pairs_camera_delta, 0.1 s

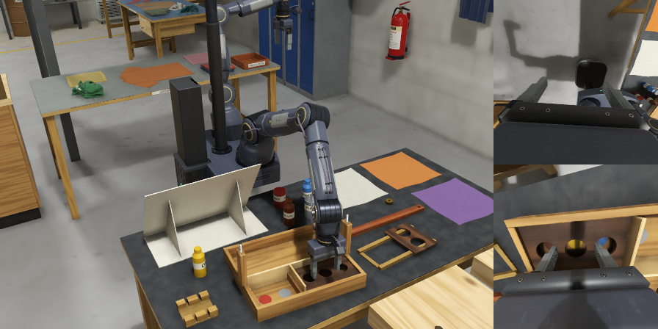R 245 331 1480, 4 88 48, -93 21 -29, 70. L 170 -564 2230, 4 88 48, 40 42 -81, 110. Base. Camera 1060, -4 -88 -48

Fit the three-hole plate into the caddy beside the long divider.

R: position x=+0 y=+0 z=+0 rotation rx=+0.0 ry=+0.0 rz=+0.1 grip=+15 | L: rotation rx=+0.0 ry=+0.0 rz=-0.1 | base forward=+0 left=+0 turn_left=+0.0
